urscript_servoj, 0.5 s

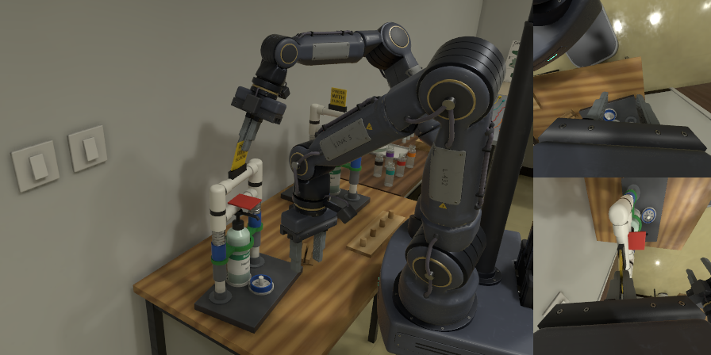R joints -8 37 42 75 -36 67 -33, 518 50 397, 25 34 -91, -97 15 -21, 3. L joints -17 5 -6 129 -25 52 -3, 313 199 231, 0 0 -100, 50 87 0, 50. Torso joints 524. Base. Camera 106 974 791, 32 -84 -43, -93 -36 1
servoj([-0.1379, 0.6470, 0.7283, 1.3107, -0.6247, 1.1714, -0.5846]) # right
rq_move(248) # right
servoj([-0.2914, 0.0888, -0.1079, 2.2474, -0.4299, 0.9154, -0.0526]) # left
rq_move(139) # left
set_torso([0.524])
set_base([0.000, 0.000, 0.0000])

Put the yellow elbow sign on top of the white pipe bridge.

servoj([-0.1661, 0.7701, 0.7414, 1.1019, -0.5824, 1.3862, -0.6397]) # right
rq_move(255) # right
servoj([-0.2918, 0.0875, -0.1075, 2.2472, -0.4294, 0.9172, -0.0526]) # left
set_base([0.000, 0.000, 0.0004])
